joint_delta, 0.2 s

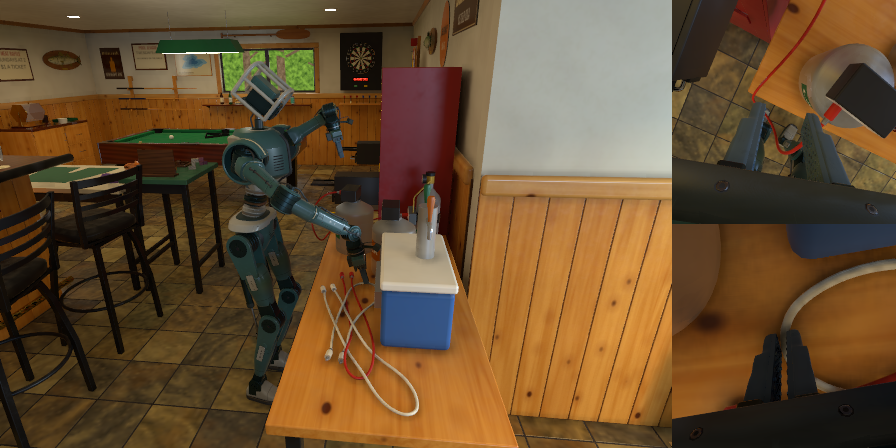R joints 74 42 -111 79 70 -43 40, 537 -259 819, 28 6 -96, 17 -99 -1, 7. L joints 121 54 -88 129 108 -101 95, 345 201 1221, 23 9 -97, 34 -94 0, 33. Torso joints 487. Base. Camera 735 -1688 1605, -20 91 -36, 98 21 -1

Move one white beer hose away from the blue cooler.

R515512504525498482508493 L500500500501500500501500 B500500500
